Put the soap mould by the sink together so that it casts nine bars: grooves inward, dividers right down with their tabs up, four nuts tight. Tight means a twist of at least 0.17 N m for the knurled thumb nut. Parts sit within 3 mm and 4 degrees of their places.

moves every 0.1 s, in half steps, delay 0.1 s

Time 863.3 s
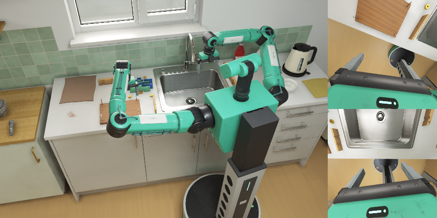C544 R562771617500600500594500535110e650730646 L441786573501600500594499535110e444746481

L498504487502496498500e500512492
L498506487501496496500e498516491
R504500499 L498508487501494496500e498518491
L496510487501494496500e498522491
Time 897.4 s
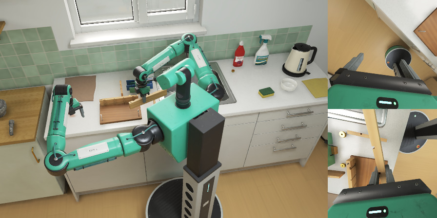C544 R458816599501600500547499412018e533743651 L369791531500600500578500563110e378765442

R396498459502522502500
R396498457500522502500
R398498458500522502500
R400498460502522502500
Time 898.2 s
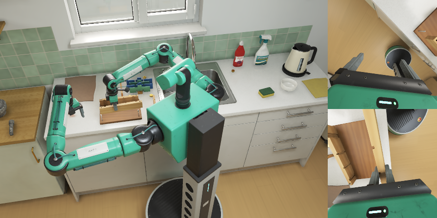C544 R417817582501600500519500402018e496747629 L369791531500600500578500563110e378765442

hold
hold
hold
hold
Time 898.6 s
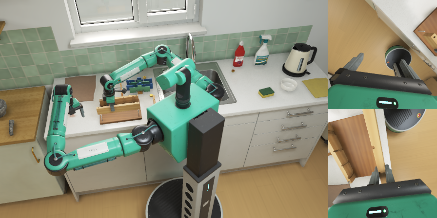C544 R414817581500600500516500401018e494747627 L369791531500600500578500563110e378765442

hold
hold
R506498501
hold
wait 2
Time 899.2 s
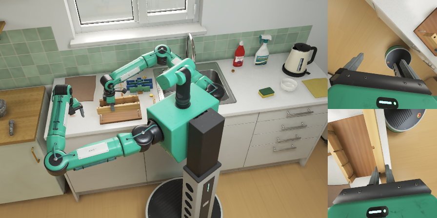C544 R414817581500600500516500401018e495747627 L369791531500600500578500563110e378765442

R503506507
R503516515
R501526525502500502500
R500530529
R502526523
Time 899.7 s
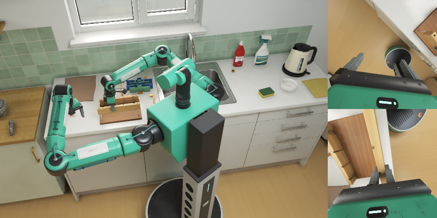C544 R414820584499600500516500401018e495749628 L369791531500600500578500563110e378765442

R503518515500500502500
R503510507e498504500
R504508501
R502510498
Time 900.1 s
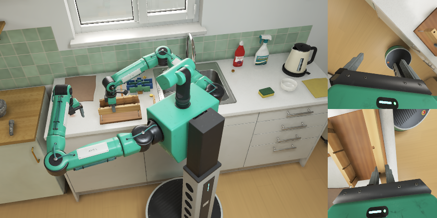C544 R414825588498600500516500401018e496752630 L369791531500600500578500563110e378765442

R504512501
R504512501
R506514501
hold
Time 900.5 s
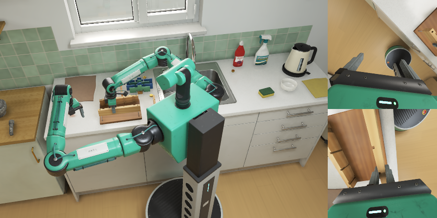C544 R413828587498600500516501401018e495753630 L369791531500600500578500563110e378765442

hold
hold
R506498499500500498500
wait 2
R506510499
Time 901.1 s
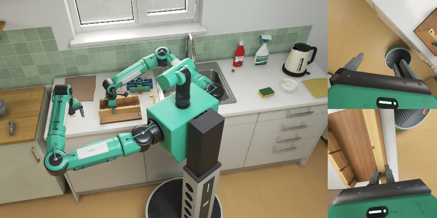C544 R413829588498600500516501401018e495753630 L369791531500600500578500563110e378765442

R506522499
R506534499
R506540499
R506540499
